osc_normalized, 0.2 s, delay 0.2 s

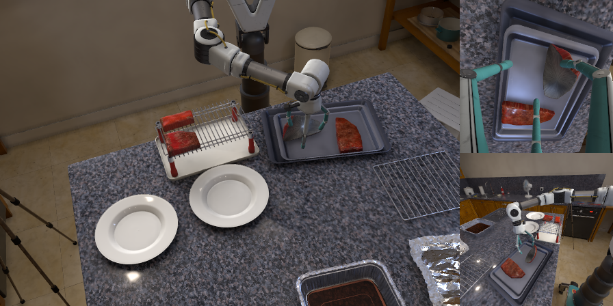R 560 78 72, -14 -2 -99, -93 36 13, 110, tips 0 -61 199, 53 30 200, -53 31 199. Base. Camera 1710 -300 1258, -68 6 -73, 16 98 -7

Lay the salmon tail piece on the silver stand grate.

[-0.003, -0.026, 0.017, 0.015, 0.036, 0.119, -0.26, 0.000, 0.000, 0.000, 0.000, 0.000, 0.000, 0.000, 0.000, 0.000, 0.000, 0.000, 0.000]
